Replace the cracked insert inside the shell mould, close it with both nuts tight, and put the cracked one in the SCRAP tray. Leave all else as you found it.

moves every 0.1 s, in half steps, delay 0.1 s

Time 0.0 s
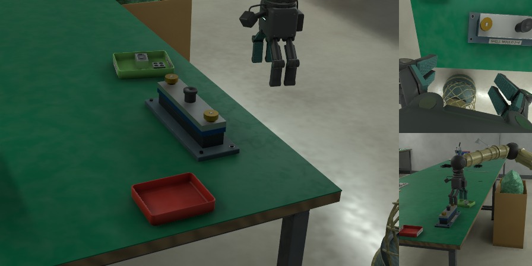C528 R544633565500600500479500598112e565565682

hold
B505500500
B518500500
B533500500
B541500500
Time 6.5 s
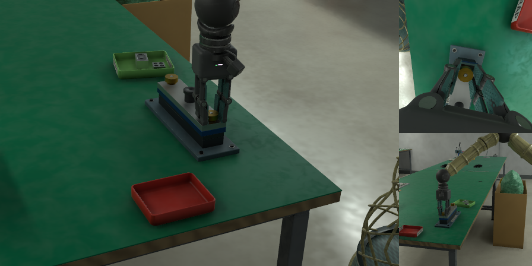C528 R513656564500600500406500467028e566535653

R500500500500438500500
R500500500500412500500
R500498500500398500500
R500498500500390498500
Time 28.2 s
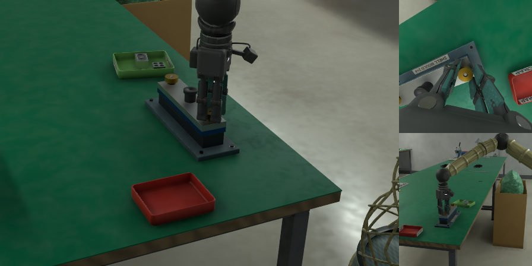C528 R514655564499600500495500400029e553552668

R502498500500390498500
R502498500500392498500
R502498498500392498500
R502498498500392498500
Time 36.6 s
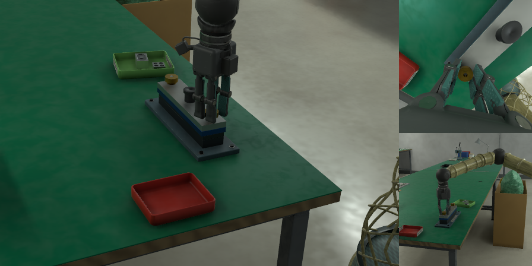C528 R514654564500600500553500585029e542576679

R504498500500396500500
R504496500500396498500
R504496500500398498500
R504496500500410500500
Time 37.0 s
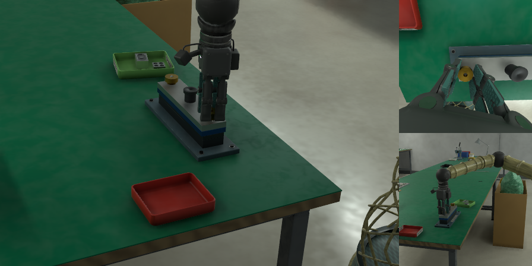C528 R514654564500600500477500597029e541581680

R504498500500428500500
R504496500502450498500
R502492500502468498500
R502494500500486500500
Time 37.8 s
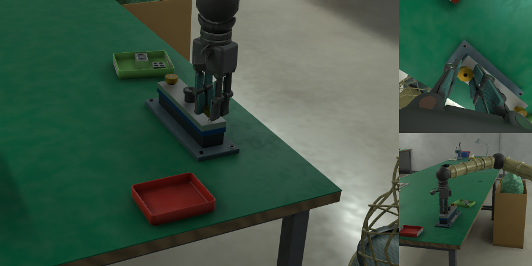C528 R514653564500600500425500566029e540584681

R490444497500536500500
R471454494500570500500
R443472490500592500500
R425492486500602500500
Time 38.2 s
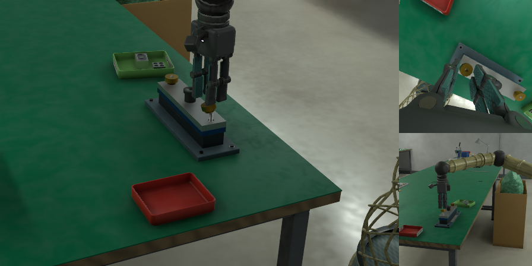C528 R509642564500600500452500588029e542577678

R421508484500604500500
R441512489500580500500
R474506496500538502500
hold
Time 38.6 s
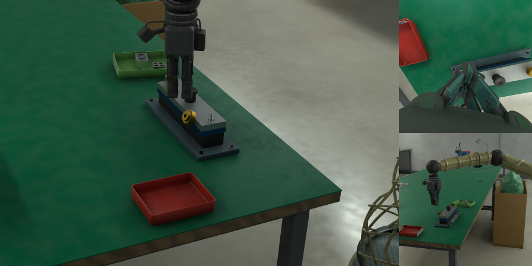C528 R496643561501600500513500599000e542577671

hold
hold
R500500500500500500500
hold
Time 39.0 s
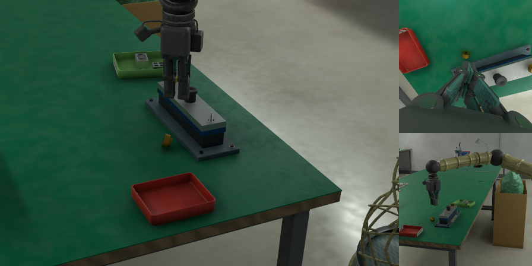C528 R495643561500600500516500599000e542577671

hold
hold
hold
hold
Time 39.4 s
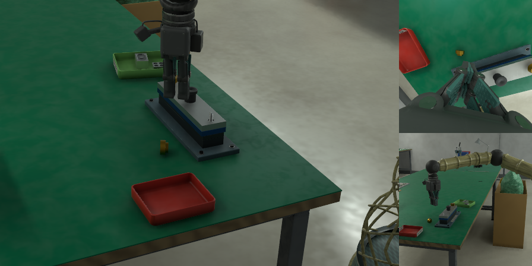C528 R495643561500600500516500599000e542577671

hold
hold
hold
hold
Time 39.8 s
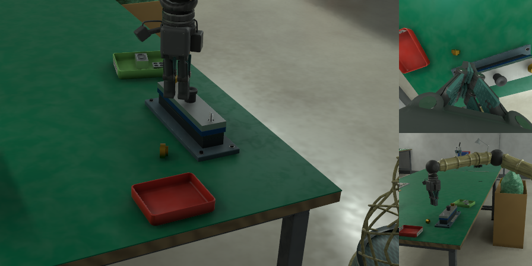C528 R495643561500600500516500599000e542577671

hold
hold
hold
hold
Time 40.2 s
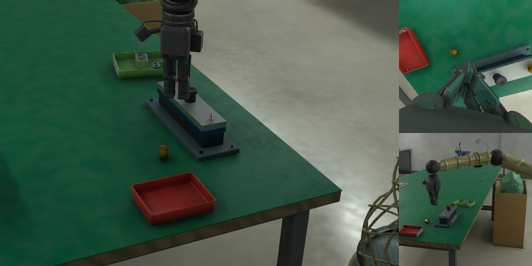C528 R495643561500600500516500599000e542577671

hold
R491500489500536500510
R482500477500574500519
R478500470500592500500
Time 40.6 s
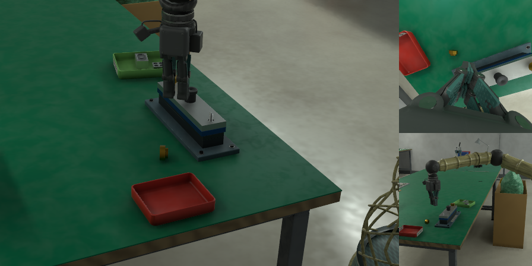C528 R494643561500600500527500596000e542576670

R476500470500598500514
R476500470500600500500
R478502472500600502507
R482508475500600502500
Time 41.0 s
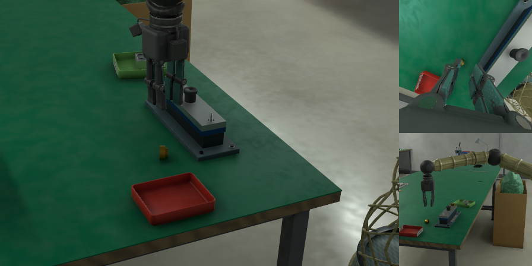C528 R489643554501600500584499554028e544575660

R484514481500600500505
R489522487500600500500
R495530492500600500503
R498532496500598502500
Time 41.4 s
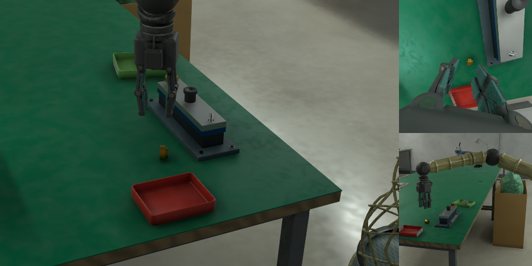C528 R485647550501600500598499482040e545574653

R500536500500600502504
R500538500500600500500e507488485
R500538500500598500500e507490483
R502532500500586500500
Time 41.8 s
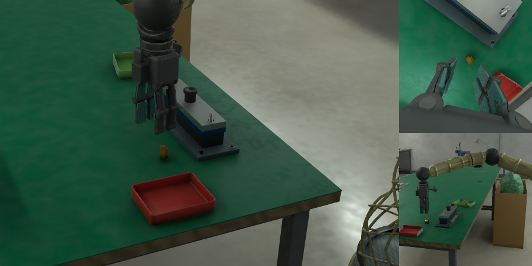C528 R485655550500600500559500419048e546573650

R502526500500568500500
R500516500500542500500
R500506500500518500503
R500500500500506500500
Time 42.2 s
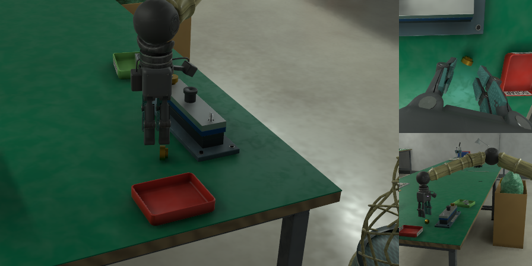C528 R485660550500600500512500401048e547572648

hold
hold
hold
hold
R500518500501510492496
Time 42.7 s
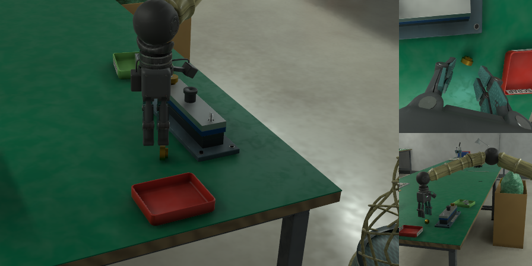C528 R485661550500600500509500400051e547572648

R498536502501516484500
R496544502501512486500
R498534500
R502526500
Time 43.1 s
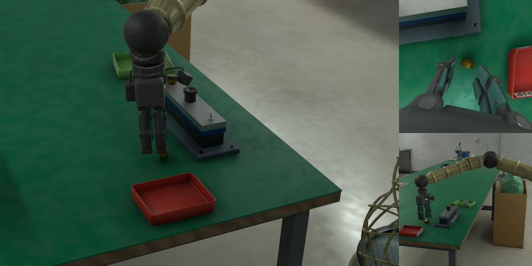C528 R484667550508600500501500400047e545579646

R500522500
R500516500
R500506500
hold
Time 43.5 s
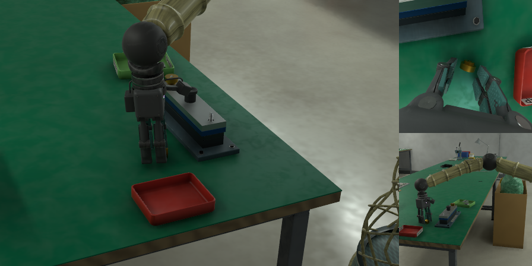C528 R484672550509600500501500400047e545582645

R500500500500500500460
R500500500500500500460
R500500500500500500460
R500500500500500500490
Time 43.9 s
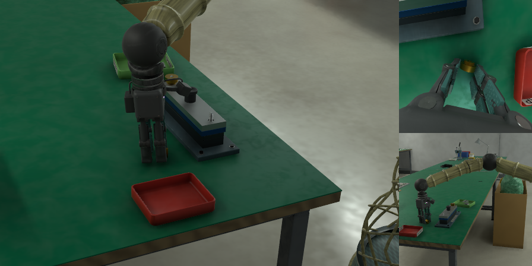C528 R484672550508600500501500400031e545582645

R500500500500500500490
R502498500500500500490
hold
R500498500
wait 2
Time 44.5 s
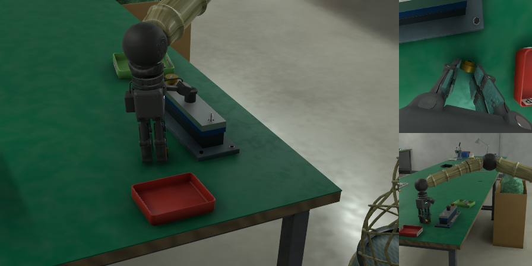C528 R484672550508600500501500400031e545582645

hold
R500480500
R500460500
R502448500
R502446500
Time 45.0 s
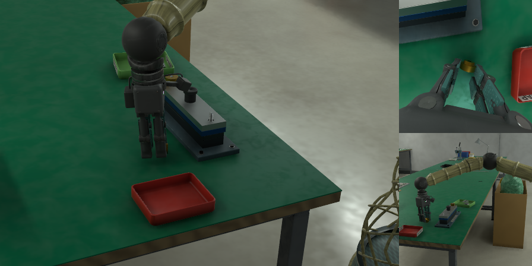C528 R484667550508600500501500400031e546578646

R500452500
R500464500
R500480500
R500490500
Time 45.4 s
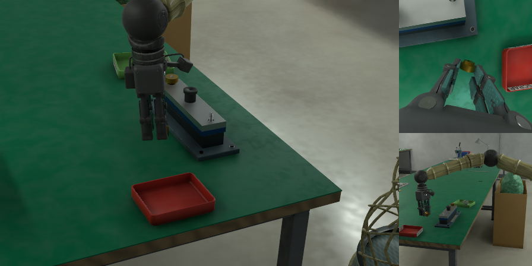C528 R484658550508600500501500400031e546575646

hold
hold
hold
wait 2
R523494492495494514500
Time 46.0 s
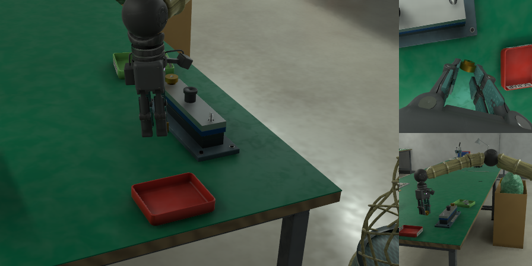C528 R484657550508600500501500400031e547574646

R551488482490488529500
R576478476487484543500
R590476471486480551500
R596478466486478555500e570370496
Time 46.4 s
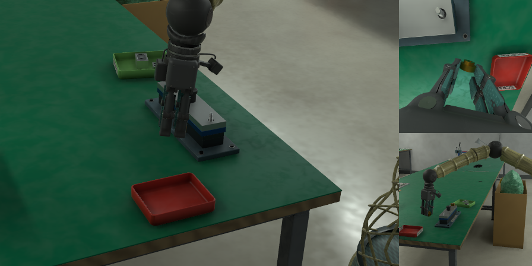C528 R496654546484598493511494401031e550561653

R598478468488478555500e591368463
R590480471492480553500e605380437
R582486473494482551500e610402419
R563500481494488547500e594436418
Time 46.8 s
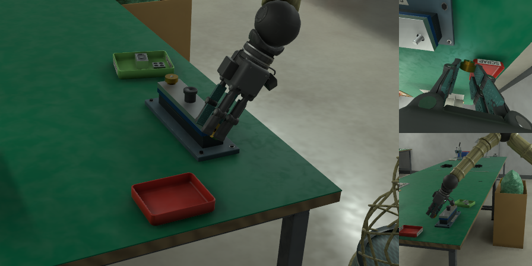C528 R516650539447583480530496405031e569534645

R539520491491494541500
R526534496489496539500
R518544497485498541500e477546458
R514556499482498548500e433590469
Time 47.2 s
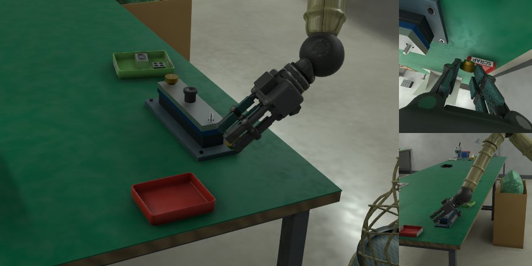C528 R525655537426561472535500406031e582527630

R508560499482500546500e418612478
R506554500483500537500e428610482
R506540500488500525500e445588490
R504530502e460560503
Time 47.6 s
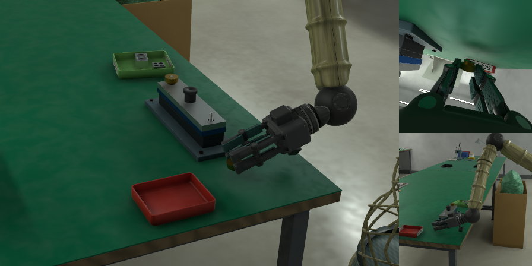C528 R527667537412534466536500407031e568547625

R500522502500502502516e475536508
hold
R498502500500500500500
hold
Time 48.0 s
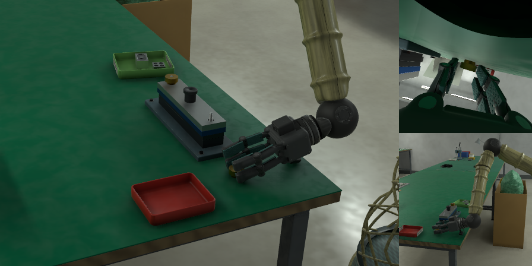C528 R527670537411531466535500406047e562556625

R496500500505500486500
R494498498517500461500
R494494498524500444500e505448558
R496492498523500440500e493464567
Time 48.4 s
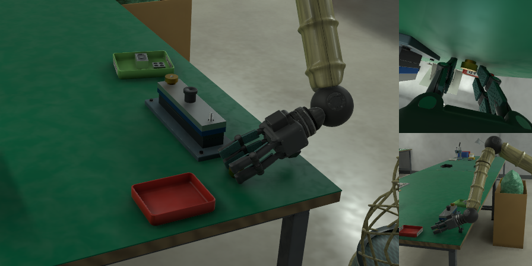C528 R526670537421555471535501406047e562550633

R498486496523500440500e464508583
R496484498523500438500e439554589
R496482500523500438500e430588584
R496480500523500438500e442592557
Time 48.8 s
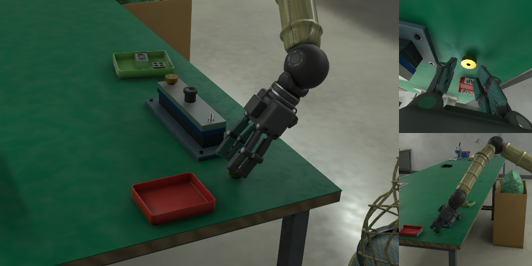C528 R525666536454587483535500406047e552559651

R498478500523498438500e462578521
R500472500523498442500e476564498
R502476502518500452500e485550485
R502486502512500471500
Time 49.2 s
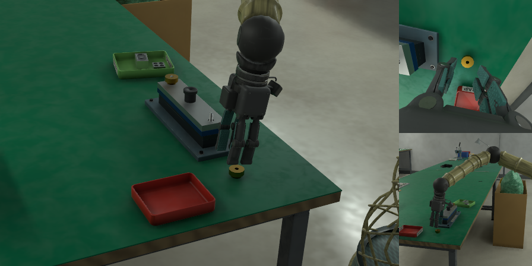C528 R525662536490599496535500406047e546570653

R500494502507500485500
hold
R500500500
hold
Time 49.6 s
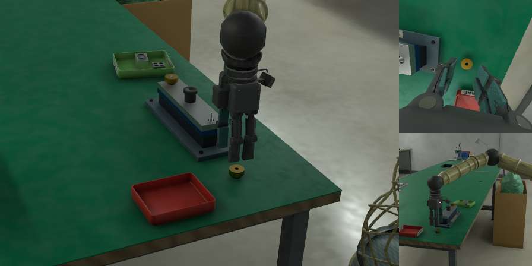C528 R525660536500600500535500406047e545574651

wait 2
R500472500500514500500
R498444504500532500500
R490422523500550500500
R480424546500562500500
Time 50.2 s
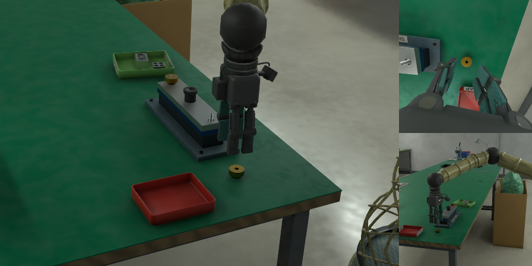C528 R525654536500600500524500403047e547570652

R466448571500566500500
R459476588500562500503
R455492594500558500500
R453498596502554500500
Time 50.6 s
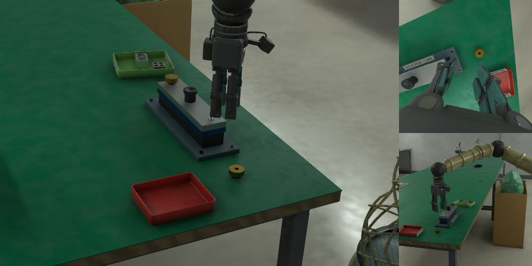C528 R518643551499600499477499403049e549560664

R453500596502554500500
R455500596500554500500
R453498596500554500500
R453498596502554500500
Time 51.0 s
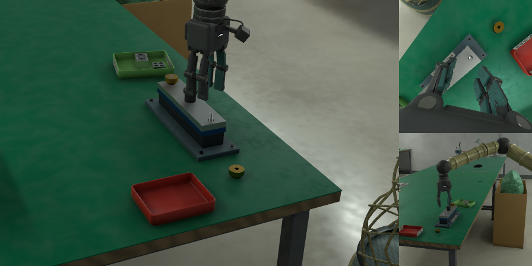C528 R507643575499600499435499424050e551555685

R453500594502554500500
R453500594500554500500e511496567
R455500596500554500500e511498565
R457500592502550500500
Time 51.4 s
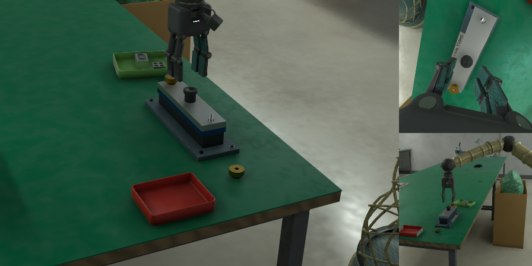C528 R499643593499600499412499452050e553553696

R466496571502540500500
R478498548502528500500
R488500525500516500500
R495500510
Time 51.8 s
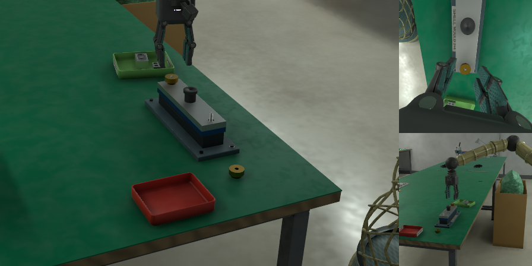C528 R491643610500600500402500482050e555552706

hold
R500498500502500500500
hold
R500500498
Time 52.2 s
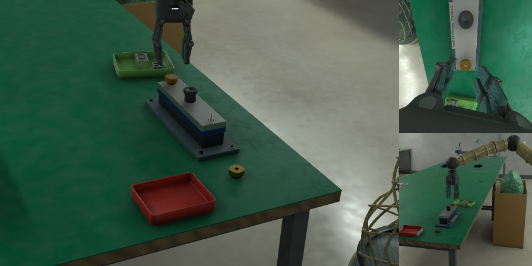C528 R491643611500600500401500484050e555552706

hold
hold
hold
R502520500500500500496
R502540498500500500493
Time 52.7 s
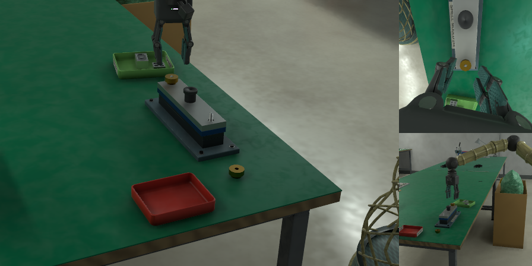C528 R491643611500600500401500484050e555552706

R500548498
R500546498
R502538500
R502528500
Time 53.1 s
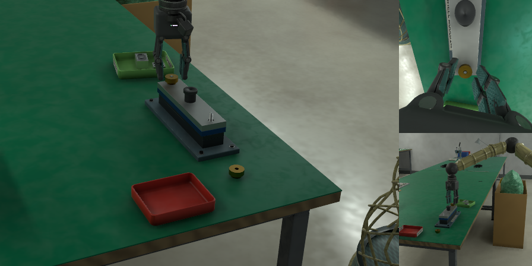C528 R491653610500600500401500484043e553556705

R500514498
hold
R502500500
R502500500500500500460
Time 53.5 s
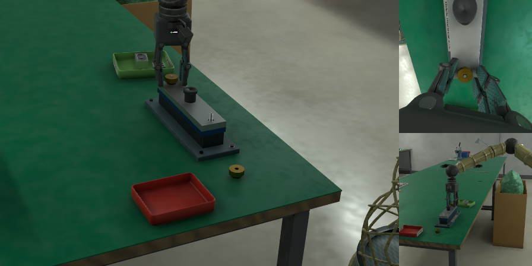C528 R491656610500600500401500484043e552557705

R500500500500500500460
R500500500500500500460
hold
hold
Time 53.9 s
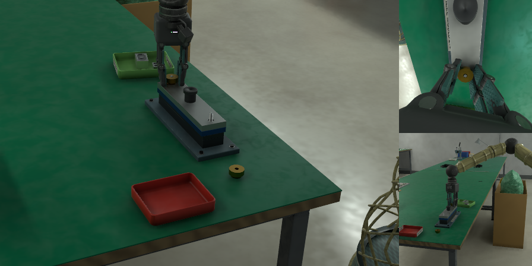C528 R491656611500600500401500484029e552557705

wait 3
R500498498500470500500
R500498498500436500500
R500498498500414500500
R500498498500400500500
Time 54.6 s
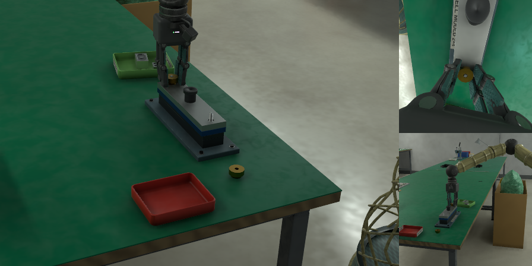C528 R491656611500600500411500454029e551561707

R500498500498396500500
R500498500498394500500
R500498498500394500500e491534519
R500498498500394500500
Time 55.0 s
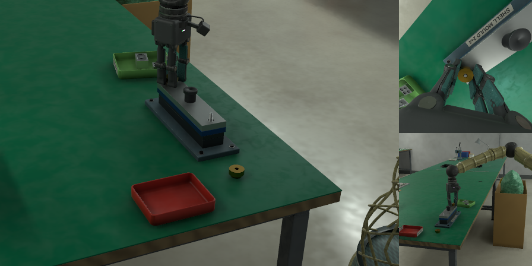C528 R491656611500600500469500405029e549567710

R500498498500396498500
R500498498500396498500
R500498498498394500500
R500498498498396500500
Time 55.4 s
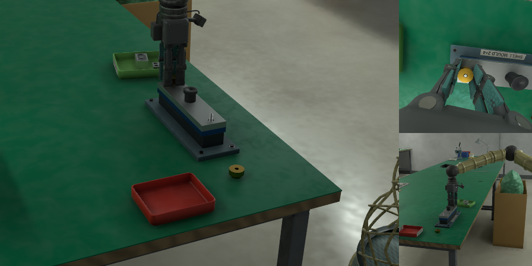C528 R491656611500600500537500407029e548572712

R500498500498396498500
R502498500500396498500
R502498500500394498500
R502498498500396498500e495528508
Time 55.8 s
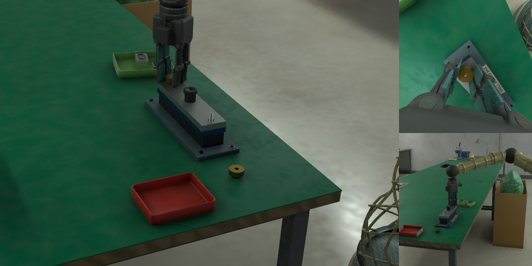C528 R491656611500600500592500461029e547576714

R502498500500394498500
R502498500500394498500
R502498500500396498500
R502498500500396498500
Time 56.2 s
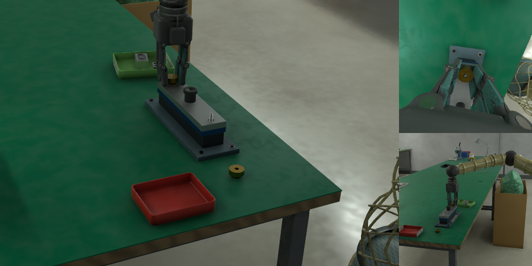C528 R491656611500600500592500539029e546581716

R502498500500394498500
R502498500502394498500
R502498500502394500500
R502498500502396500500e496520502
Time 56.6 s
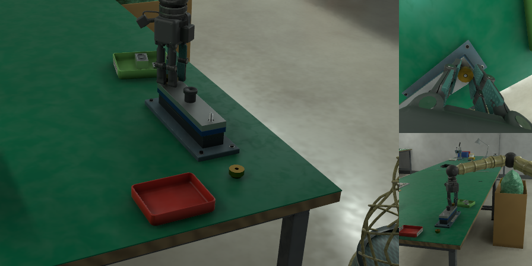C528 R491656611500600500528500596029e546585716

R502498502502398500500
R502498502502406500500
R502498502502422500500
R502498502502454500500
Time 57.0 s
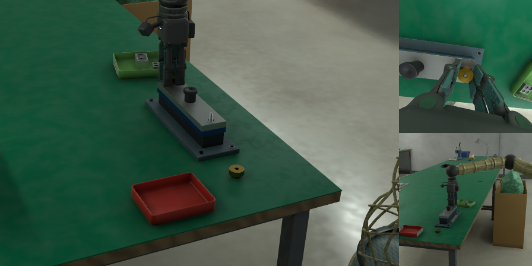C528 R491656611500600500463500593029e545588717

hold
R502498502502498500500
hold
R502498502502500500514
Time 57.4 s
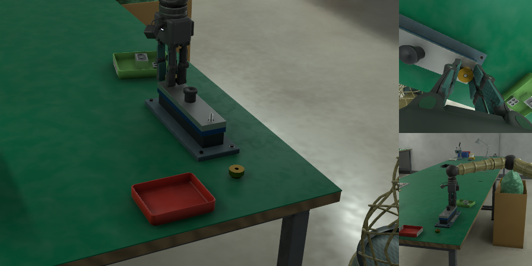C528 R491656611500600500445500583029e545589717

hold
hold
hold
R500500498500504500500
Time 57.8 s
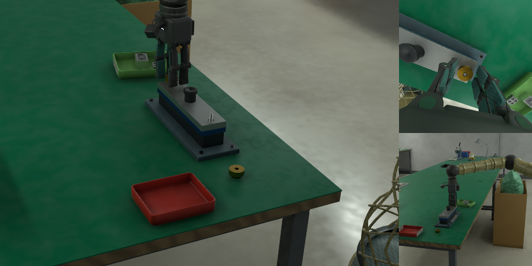C528 R491656611500600500445500583043e545589717

R500500498500528500500
R500498500500558500500
R502498500500582500500
R502498500500598500500e502490500
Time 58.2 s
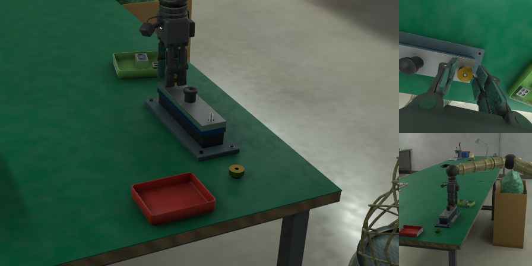C528 R491656611500600500480500598043e545587717

R500500500500604500500
R500500500500604500500
R500498498500604500500
R502498498500604500500
